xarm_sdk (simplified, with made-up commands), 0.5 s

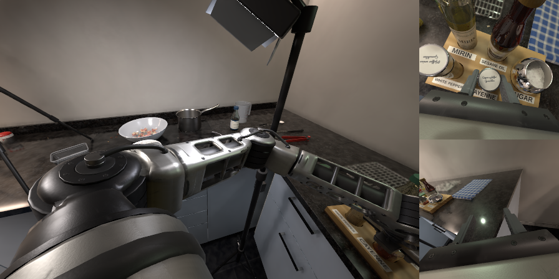R 224 -562 131, 95 5 -31, 5 -100 0, 62. L 564 -66 66, 53 -22 -82, -38 -92 0, 45. Base. Head 55 32. Camera 92 73 477, 49 69 -53, 82 -57 0
right.set_servo_cartesian([223.9, -561.7, 131.2, -179.4, -71.9, 2.1])
right.set_gripper_position(480)
left.set_servo_cartesian([563.6, -65.6, 66.2, -179.8, -35.1, -22.6])
left.set_gripper_position(344)
base.move(0.0, 0.0, 0.0)
head.move(55.0, 32.0)

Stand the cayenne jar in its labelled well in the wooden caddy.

left.set_servo_cartesian([562.4, -65.9, 57.5, -179.8, -35.1, -22.6])
left.set_gripper_position(317)
